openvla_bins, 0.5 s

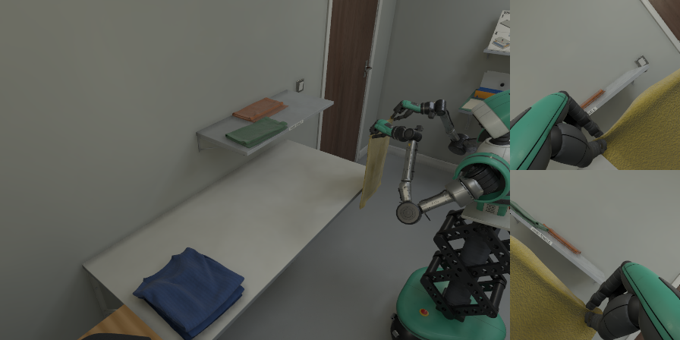R 726 -278 1894, -56 50 66, -69 -72 -5, 0, tips 12 33 124, 17 48 125, 6 45 63, -10 43 56, -22 42 51. L 563 -171 1727, -37 37 85, 46 87 -18, 0, tips 16 -36 125, 17 -50 125, 6 -45 63, -10 -43 56, -22 -42 51. Base. Camera 1170, -2 -85 -53

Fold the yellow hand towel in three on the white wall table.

120 138 143 128 128 128 0 128 128 128 128 128 128 128 128 128 128 128 128 128 128 128 119 138 143 128 128 128 1 128 128 128 128 128 128 128 128 128 128 128 128 128 128 128 128 128 128
